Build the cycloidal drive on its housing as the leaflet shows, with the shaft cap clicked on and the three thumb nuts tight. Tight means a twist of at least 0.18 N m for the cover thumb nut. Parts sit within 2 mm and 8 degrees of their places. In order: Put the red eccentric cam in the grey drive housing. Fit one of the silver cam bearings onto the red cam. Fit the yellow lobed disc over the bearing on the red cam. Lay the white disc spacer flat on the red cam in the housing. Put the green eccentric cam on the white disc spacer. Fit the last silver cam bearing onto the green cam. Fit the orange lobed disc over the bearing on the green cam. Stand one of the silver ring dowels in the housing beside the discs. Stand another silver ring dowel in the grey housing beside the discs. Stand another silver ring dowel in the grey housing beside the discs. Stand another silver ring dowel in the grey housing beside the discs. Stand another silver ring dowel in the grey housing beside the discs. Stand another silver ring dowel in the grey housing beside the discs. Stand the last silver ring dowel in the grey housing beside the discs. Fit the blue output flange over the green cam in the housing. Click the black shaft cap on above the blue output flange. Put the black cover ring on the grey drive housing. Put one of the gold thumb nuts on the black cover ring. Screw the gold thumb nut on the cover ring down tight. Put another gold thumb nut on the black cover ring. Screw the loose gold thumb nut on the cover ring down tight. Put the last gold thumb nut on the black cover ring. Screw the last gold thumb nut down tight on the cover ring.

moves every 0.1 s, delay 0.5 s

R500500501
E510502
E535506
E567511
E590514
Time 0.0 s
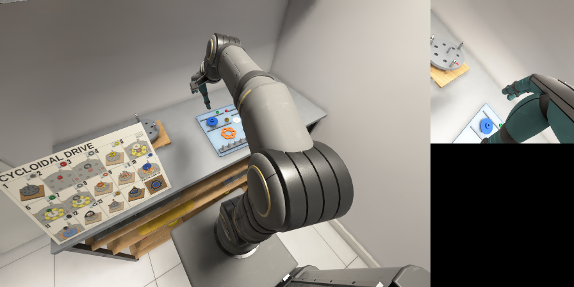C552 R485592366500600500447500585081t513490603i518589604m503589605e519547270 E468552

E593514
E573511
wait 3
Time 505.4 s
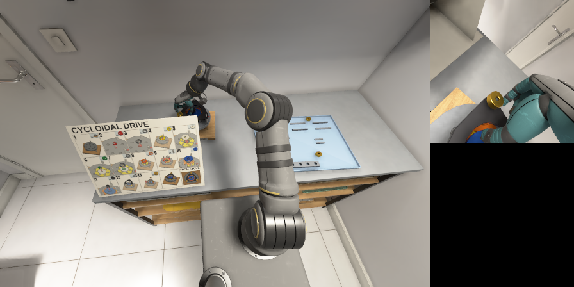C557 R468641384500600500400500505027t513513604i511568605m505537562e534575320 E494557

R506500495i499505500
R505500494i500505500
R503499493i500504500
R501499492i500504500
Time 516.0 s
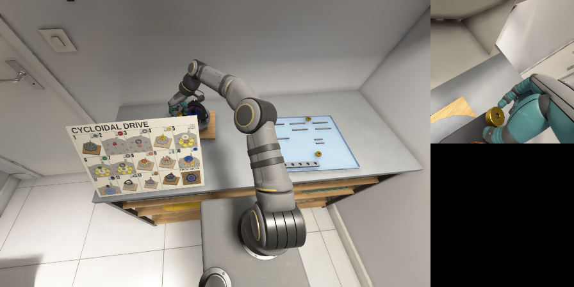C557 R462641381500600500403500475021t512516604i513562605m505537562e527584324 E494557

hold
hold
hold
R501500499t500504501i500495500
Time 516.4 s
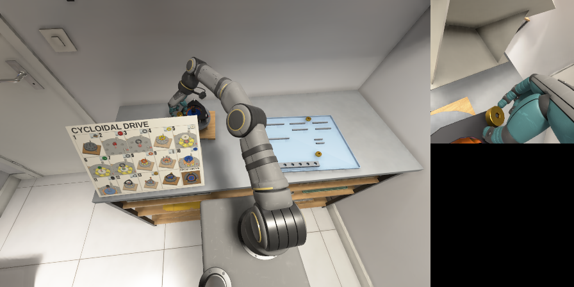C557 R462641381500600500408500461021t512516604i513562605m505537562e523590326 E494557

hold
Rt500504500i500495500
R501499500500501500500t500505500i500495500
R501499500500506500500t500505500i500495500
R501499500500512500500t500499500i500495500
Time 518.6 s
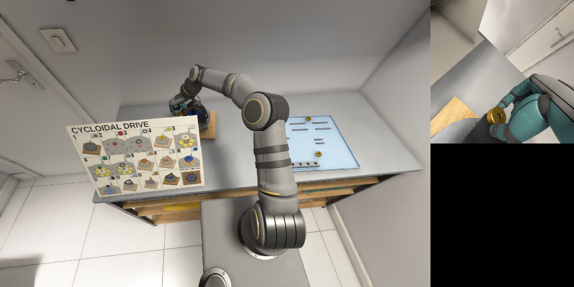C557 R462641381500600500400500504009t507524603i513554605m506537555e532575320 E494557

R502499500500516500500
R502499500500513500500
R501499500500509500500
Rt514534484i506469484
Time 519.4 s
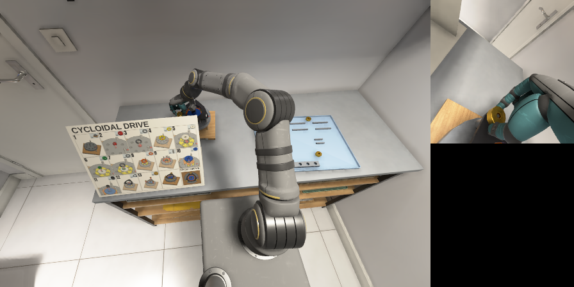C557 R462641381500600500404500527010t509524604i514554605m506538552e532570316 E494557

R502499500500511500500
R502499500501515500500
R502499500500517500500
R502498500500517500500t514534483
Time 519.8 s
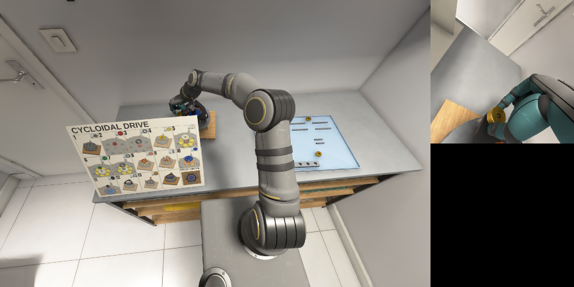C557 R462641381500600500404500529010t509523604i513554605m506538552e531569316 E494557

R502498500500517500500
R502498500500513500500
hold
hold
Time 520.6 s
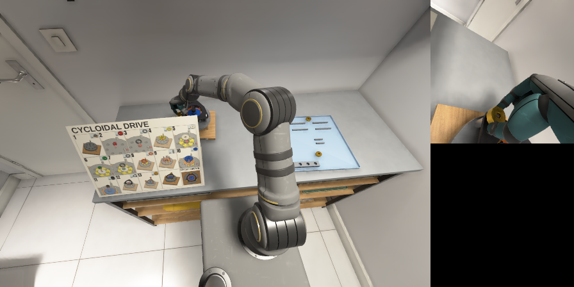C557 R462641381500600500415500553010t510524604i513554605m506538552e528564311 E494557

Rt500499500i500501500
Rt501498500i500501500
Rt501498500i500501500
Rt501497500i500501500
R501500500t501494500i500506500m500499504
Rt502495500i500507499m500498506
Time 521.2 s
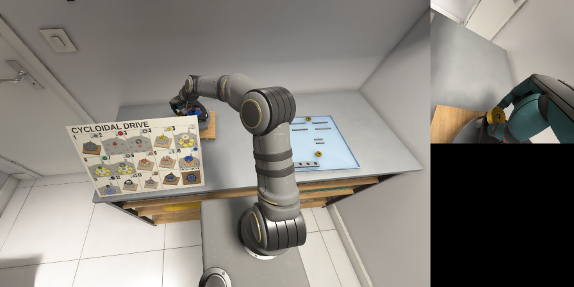C557 R462641381500600500416500554012t509522604i513555605m506538552e528564310 E494557

Rt502497500m500499507
Ri500501500m500500505
Rm500500504
hold
Rt501500500i500499500
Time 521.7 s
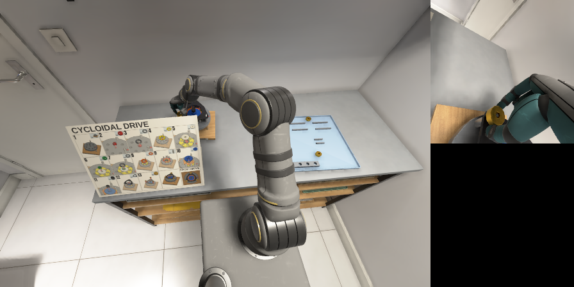C557 R463641381500600500416500555017t510519604i513559606m506538553e528564310 E494557

Rm500500501
hold
hold
R500492500
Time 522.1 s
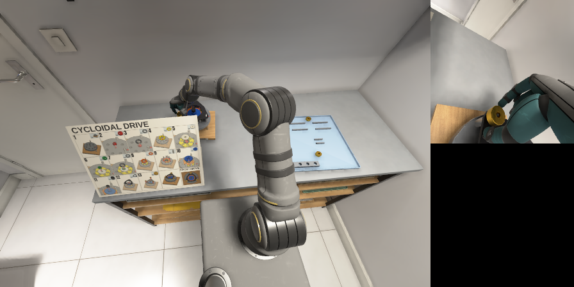C557 R462641381500600500416500555022t512516604i513563605m506537560e528564310 E494557

R503485501
R513478502
R528477504
R546483505500501500500
R560492504500503500500
R568500500500506500500
R571506495500508500500
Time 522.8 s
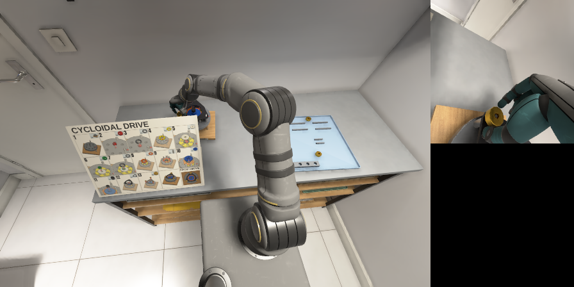C557 R462640381500600500416500554021t513516604i513562605m506536562e528563309 E494557

R571509490500511500500
R571511486499513500500
R570512483499514500500
R569513482499514500500
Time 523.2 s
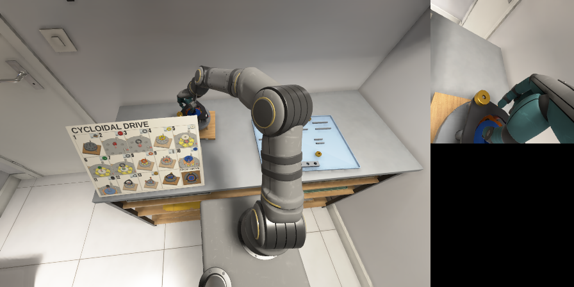C557 R474634382500600500417500555021t513516604i513562605m506536562e534559306 E494557

R569513481500515499500
R569513481500515499500
R569513481499515499500
R569514481499515500500
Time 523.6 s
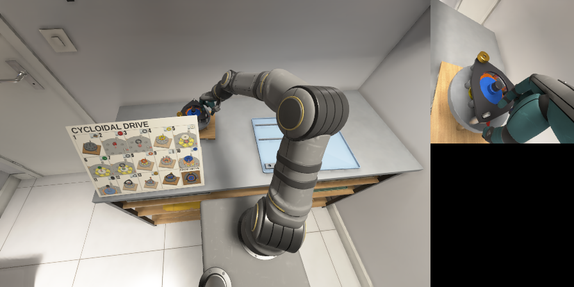C557 R497636380500600501423499564021t513516604i513562605m506536562e543555299 E494557

R569514481499515500500
R568514481500515500500
R569513481500515500500
R568513481500515500500
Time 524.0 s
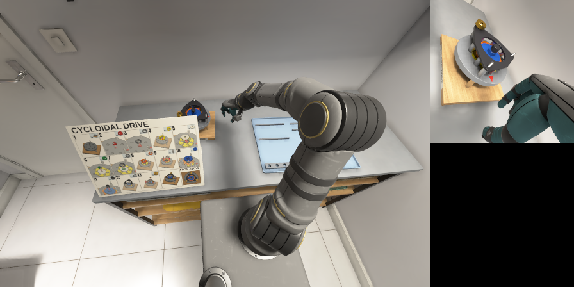C557 R519640374500600501435499576021t513516604i513562605m506536562e549551291 E494557

R569513481499515500500
R568514481499516499500
R568514481499516499500
R568513481500515499500
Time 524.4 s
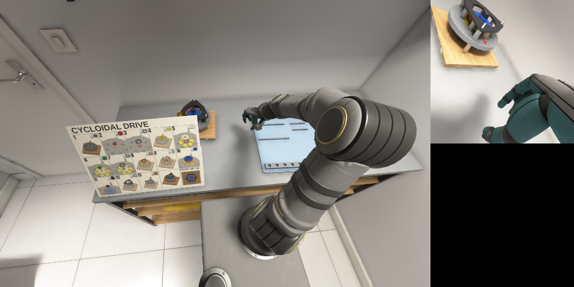C557 R541645368500600500448500586021t513516604i513562605m506536562e553550285 E494557

R569513481500515500500
R569513481500515500500
R569514481500515500500
R568513481500515499500
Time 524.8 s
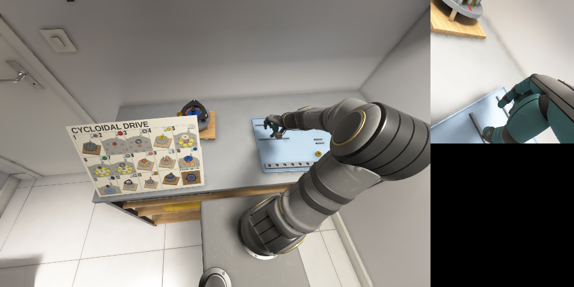C557 R563649361499600500464500593021t513516604i513562605m506536562e559550282 E494557

R564512482500515499500
R559511483500514499500
R550510486500512500500
R542508489500509500500
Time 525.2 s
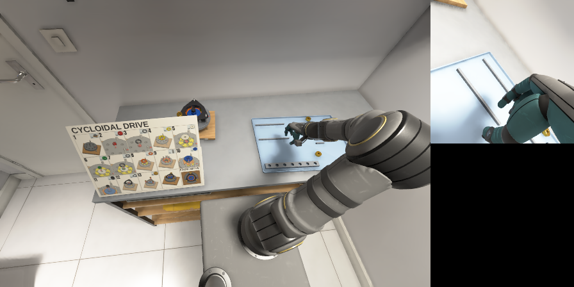C557 R585653355500600500480500598021t513516604i513562605m506536562e566553280 E494557

R531506492500507500500
R522504495
R512502497500503499500
hold
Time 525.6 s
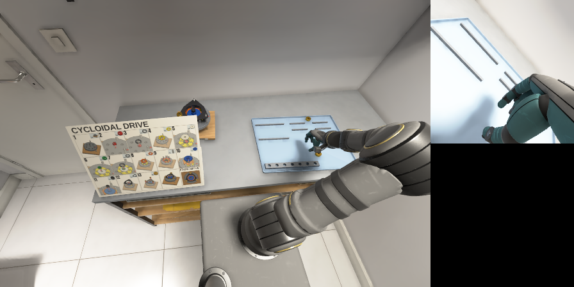C557 R606658349500600500496500600021t513516604i513562605m506536562e574557279 E494557

hold
hold
hold
hold
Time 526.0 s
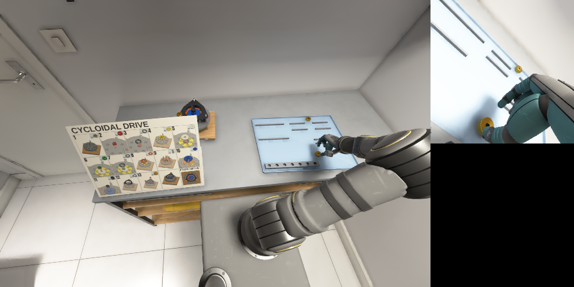C557 R618660346499600500505500600021t513516604i513562605m506536562e578561279 E494557

hold
R499500501
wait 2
R500505502
R500509502499499500500
R500515502
R500517502
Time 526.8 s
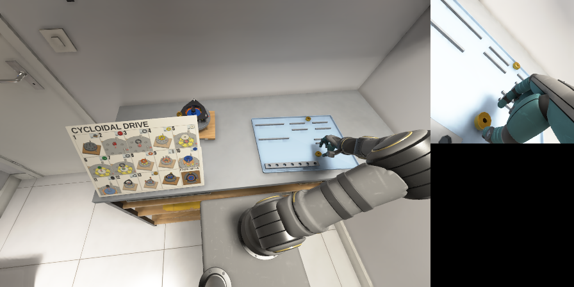C557 R619660345500600500507499600021t513516604i513562605m506536562e579561279 E494557

R500517501500499500500
R500515501
R500511500
R500508500
hold
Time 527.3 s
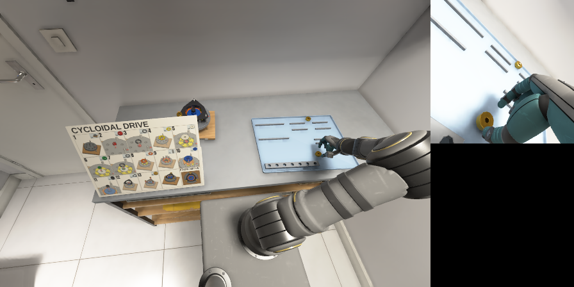C557 R619662346500600500506500600021t513516604i513562605m506536562e580562279 E494557

hold
hold
hold
Rt500504500i500495500
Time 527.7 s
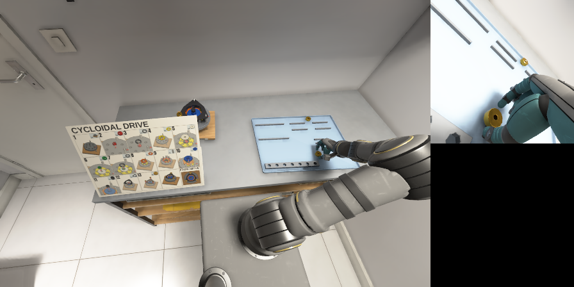C557 R619668346500600500505500600021t513516604i513562605m506536562e583565279 E494557

hold
hold
Rt500504500i500495500
hold
Rt500503500i500495500
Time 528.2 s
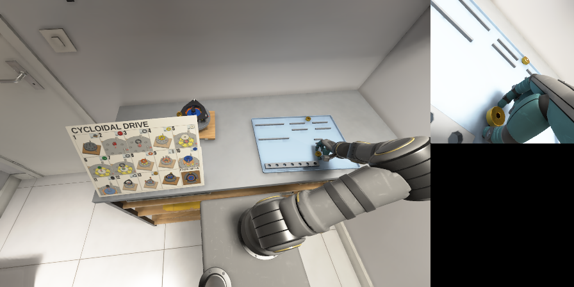C557 R619669346500600500505500600021t513516604i513562605m506536562e584566279 E494557

Rt500502500i500497499
Rt500508498i501491497m500500498
Rt501514496i502486495m500500497
Rt501516495i502486495
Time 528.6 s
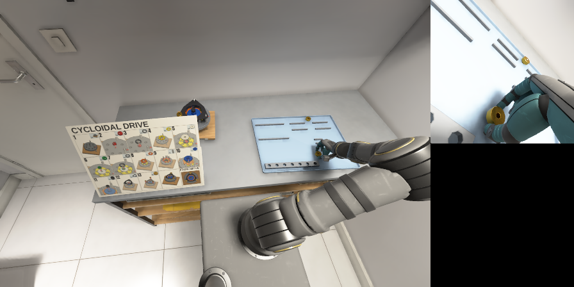C557 R619669346500600500505500600014t513520604i513557605m506536562e584566279 E494557

Ri502485496m500500497
Rm500500497
hold
R499498501m500500497
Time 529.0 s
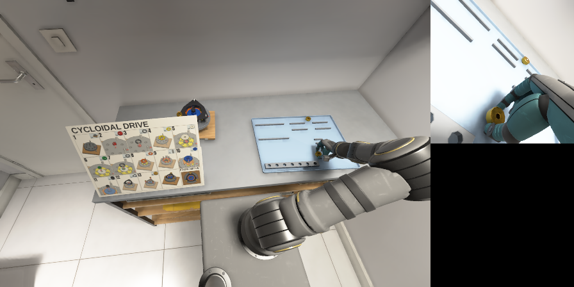C557 R619669346500600500505500600012t513521604i513554605m506536561e584566279 E494557

R498494501
R497488502500499500500
R488484505500495500500i503484494m500500498
R475483509500490500500
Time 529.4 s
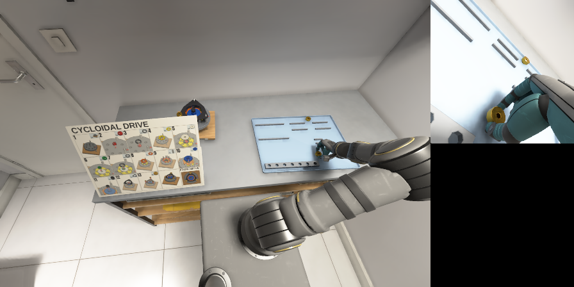C557 R619669346500600500505500600011t512522604i513555605m506536558e584566279 E494557

R459484515500484501500
R448483519500479500500i502486495m500501499
R441483522500476501500
R439483522500475500500
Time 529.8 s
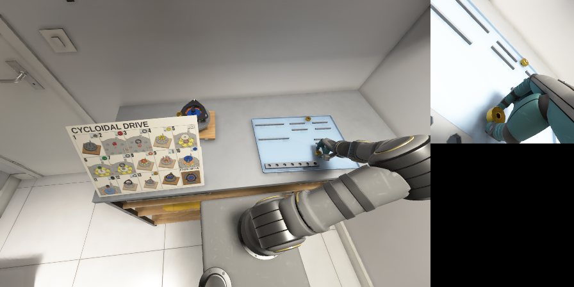C557 R619667346500600500505500600011t512522604i513554605m506536555e583565279 E494557

R437483522500475501500
R437483522500475500500
R438482522499476500500
R438482522499475500500
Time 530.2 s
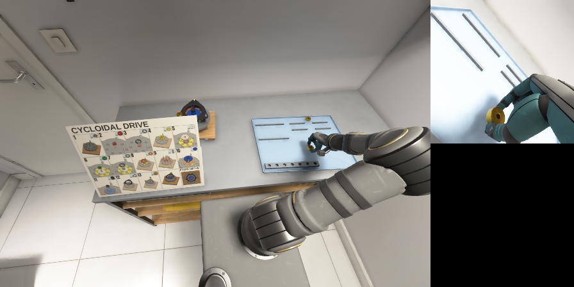C557 R606661351500600500487500599011t512522604i513554605m506537553e578561280 E494557

R438482522500476501500
R438483522500475501500t503516496
R438483522500475501500
R438483522500475500500
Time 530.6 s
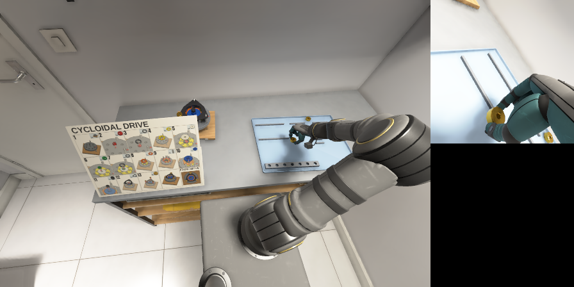C557 R586656358500600500460500592012t512522604i513554605m506537553e572557283 E494557

R438483522500475500500
R438483522500476501500
R438482522500476501500
R438482522500476501500
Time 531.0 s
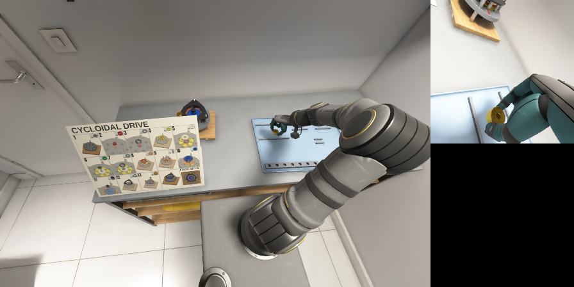C557 R566650365500600500437500578011t513522604i513554605m506537553e567556287 E494557

R438483522500475500500
R437483522501475500500
R436484520501476500500
R434484517500478501500
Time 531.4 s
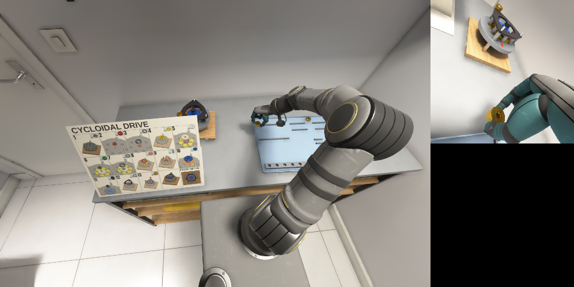C557 R546645372500600499418500557011t513522604i513554605m506537553e563556293 E494557

R434487512500482501500
R437491506500488501500
R444495500
R452497495
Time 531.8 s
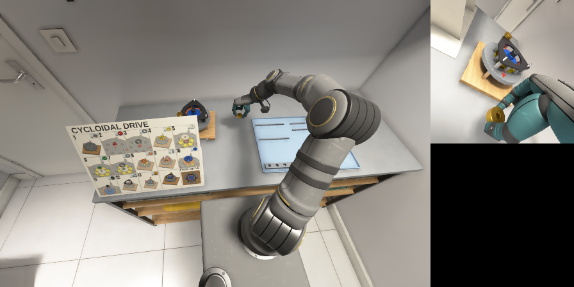C557 R526639379500600499405500532011t513522604i513554605m506537553e559560301 E494557

R463498495500499500500
R473499495t500515496
R484499497
R492500499
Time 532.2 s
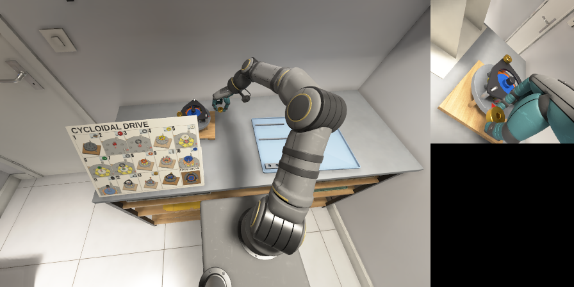C557 R505635383500600499401500513011t513522604i513554605m506537553e552565310 E494557

hold
hold
hold
hold
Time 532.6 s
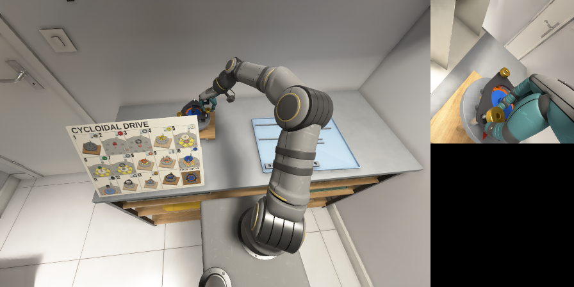C557 R493635381500600499401500512011t513522604i513554605m506537553e547565312 E494557

hold
hold
R501499499
hold
hold
Rt502515496
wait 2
R501501500501500500500
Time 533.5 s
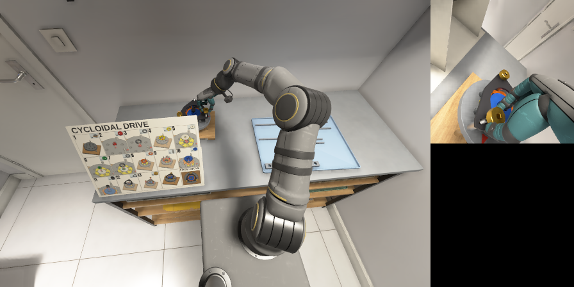C557 R492635381500600499401500512011t512522604i513554605m506537553e546565312 E494557

R501503499
R501505499502501500500
R500506499502501499500
R500507499
R500507499502500499500
R500507500501500500500
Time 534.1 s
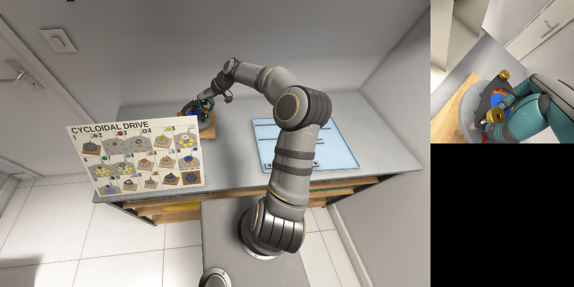C557 R492635381500600499401500512011t512522604i513554605m506537553e546565312 E494557

R501507500
R501507500
R501506500
R501504500
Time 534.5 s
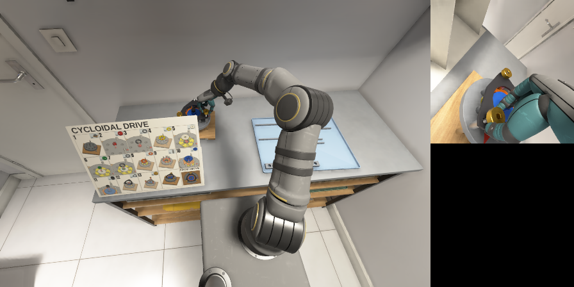C557 R492637381500600502401500513011t512522604i513554605m506537553e546565312 E494557

hold
hold
R501501500500505500500
R501500500500511500500
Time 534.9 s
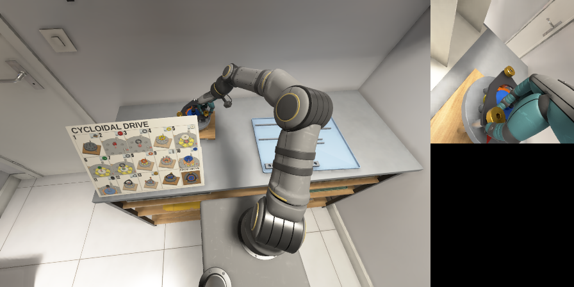C557 R492639381500600502401500513011t512522604i513554605m506537553e547565312 E494557

R501500500500519500500t503515496
R501500500500523500500
R501500500500526500500
R501500500500526500500
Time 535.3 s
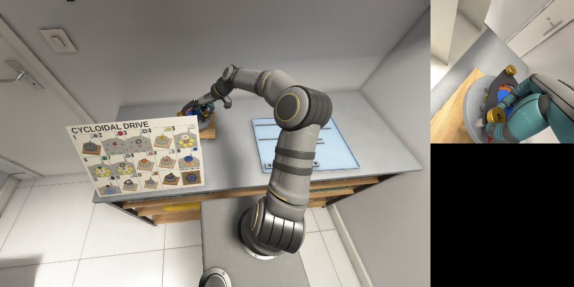C557 R492640381500600502401500513011t512523604i513554605m506537553e547566312 E494557

R501500500500524500500
R501500500500521500500
R501500500500514500500
hold
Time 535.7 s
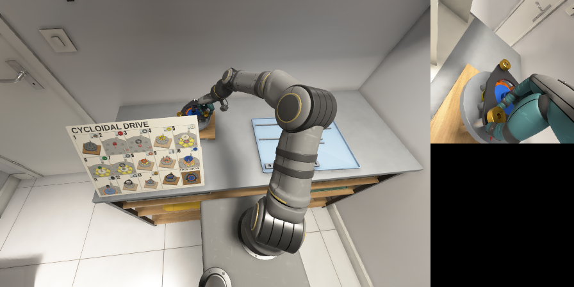C557 R492640381501600502405500532011t512523604i513555605m506537553e546563309 E494557

hold
hold
hold
Rt502507498i501492498
